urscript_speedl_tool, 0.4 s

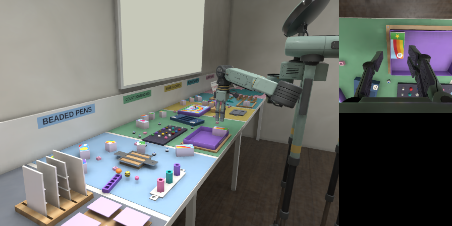R 292 347 1229, 0 100 0, -48 0 -88, 54. Base. Camera 460, 0 26 97, 100 -1 0

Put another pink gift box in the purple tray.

speedl(in_tool([0.000, 0.000, 0.000, 0.00, 0.00, 0.00]), a=5)
rq_move(139)
set_base([0.038, -0.099, 0.069])
